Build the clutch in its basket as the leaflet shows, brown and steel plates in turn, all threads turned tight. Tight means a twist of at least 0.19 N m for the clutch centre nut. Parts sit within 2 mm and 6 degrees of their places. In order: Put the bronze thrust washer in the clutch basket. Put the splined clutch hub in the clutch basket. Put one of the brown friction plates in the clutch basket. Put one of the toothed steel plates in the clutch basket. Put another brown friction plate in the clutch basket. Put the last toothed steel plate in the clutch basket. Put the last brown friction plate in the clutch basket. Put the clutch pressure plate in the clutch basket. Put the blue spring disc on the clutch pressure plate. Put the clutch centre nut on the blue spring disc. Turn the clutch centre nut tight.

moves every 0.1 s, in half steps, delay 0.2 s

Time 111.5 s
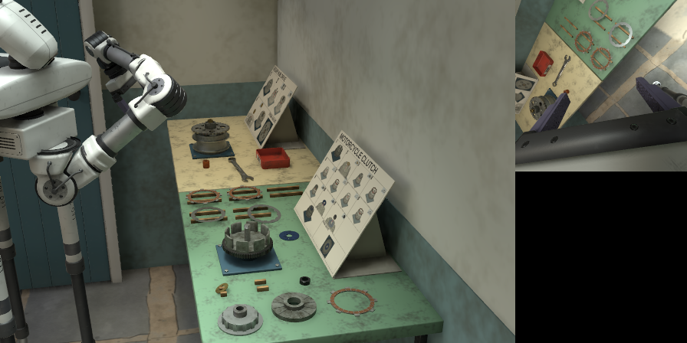C522 R409627696549587509464529411110e437596625

hold
B500498504
B501493514
B502485527
B504478540
B505472551
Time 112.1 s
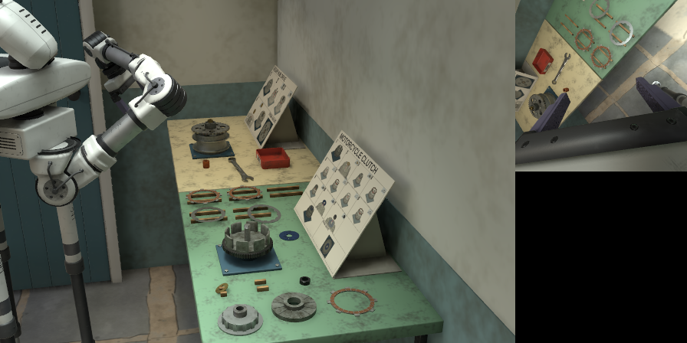C522 R406627697548587510467529410110e437596626

B506468560
B506465567
B507463570
B507462571
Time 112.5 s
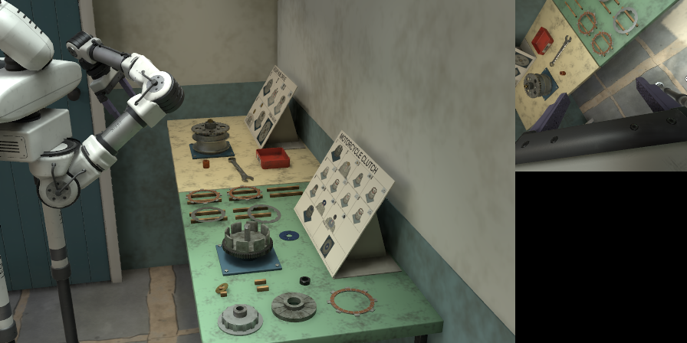C522 R392627699546587518482529406110e435596633

B507463569
B506466565
B506470558
B505475548
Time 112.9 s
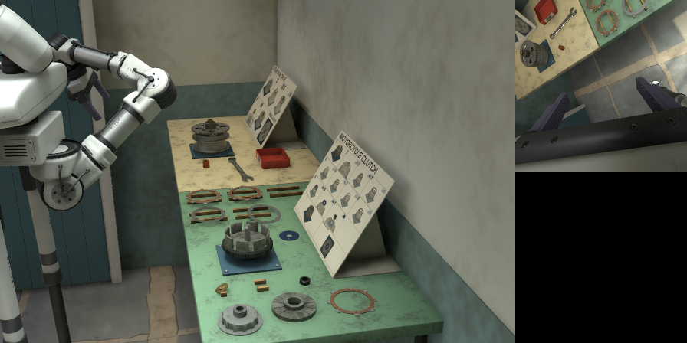C522 R374627698541587527502529404110e429596643

B503481536
B501488523
B501495510
hold
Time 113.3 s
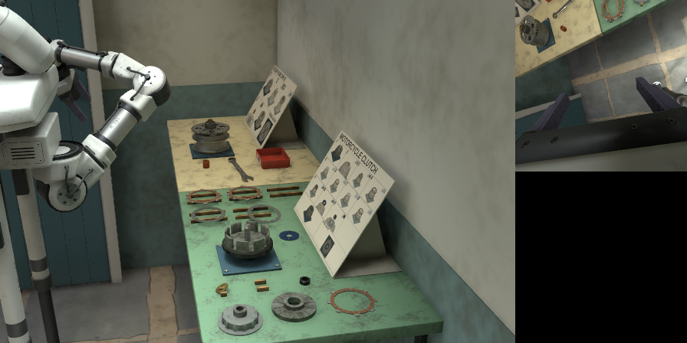C522 R363627696537587533515529406110e424596649

hold
hold
hold
hold
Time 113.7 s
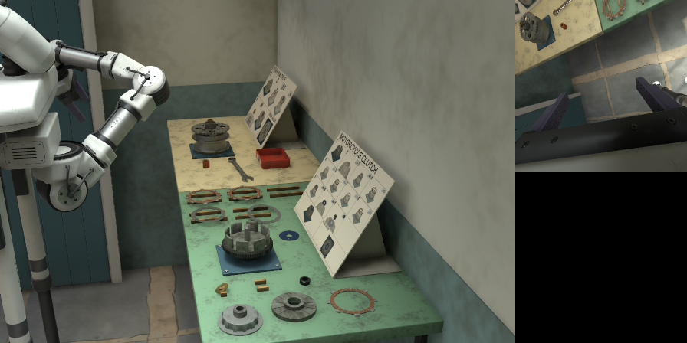C522 R362627696537587533516529406110e424596650

hold
R519504491500502500460
R542508480500504498460e532506469
R566512466499508496460e547506449
R583516456499514496500e557506429
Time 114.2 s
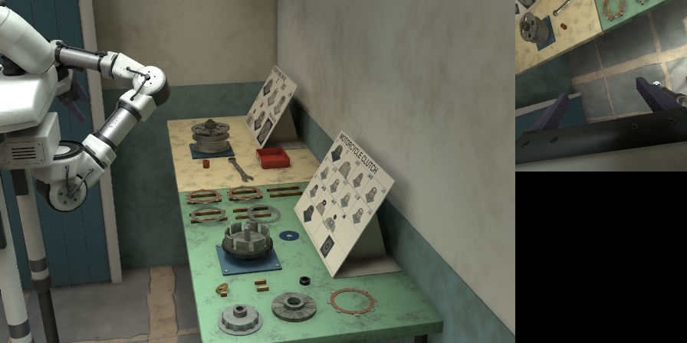C522 R363627695537587533515529406110e425597649

R594518450499516496460e559510417
R598520448499516494460e558514409
R597520446499516494472e551516404
R597520444497518494500e544518401
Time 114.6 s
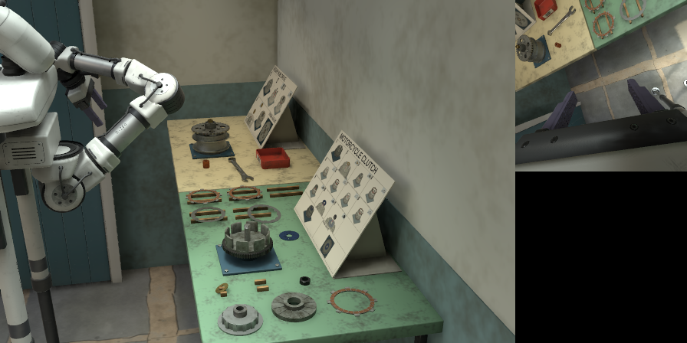C522 R380630686542586530508529405077e437599635

R597520442497518494500e538520396
R595520440497516494500e531524393
R592520436497516494500e522524386
R590520437497518494500e502510368
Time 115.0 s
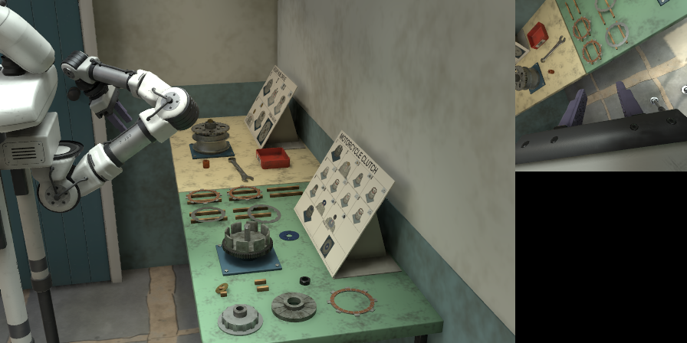C522 R402635674549584523497528404049e447603613

R590520435499518494500e482500357
R587518431499516494500e472504359
R585520427497516494500e470516375
R582522426497516494500e461520384
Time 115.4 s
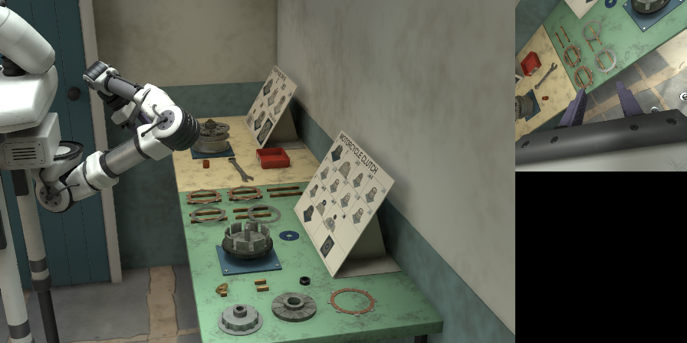C522 R422639660554582516486527405049e448606584

R580520424497516494500e454522387
R577518418497518494500e442518393
R573520415497518494500e437522400
R566522412497516494500e443536409
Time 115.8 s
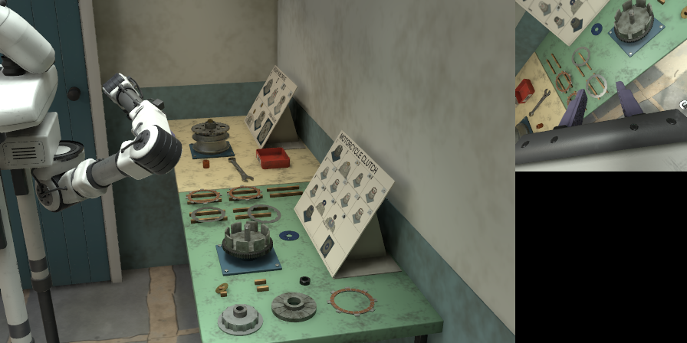C522 R440644644559580508476527407049e440611557

R562520408497516494500e433532415
R555520405497516494500e418522419
R548520398497516494500e419534427
R542522397497516496500e428548435
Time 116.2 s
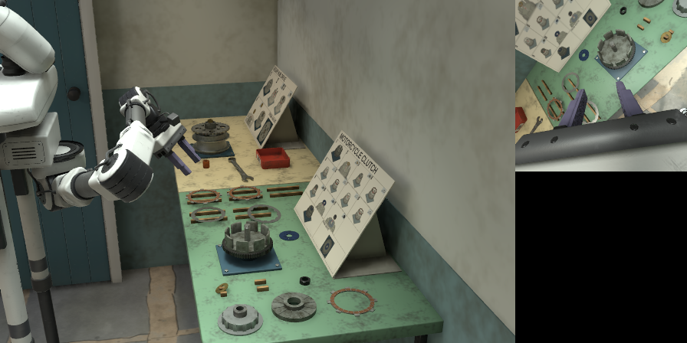C522 R455648624562578499465526410049e426617537

R540528397495518497500e436552445
R538534400495518495500e435552453
R535542404495516495500e434550459
R533550406495516497500e436550465
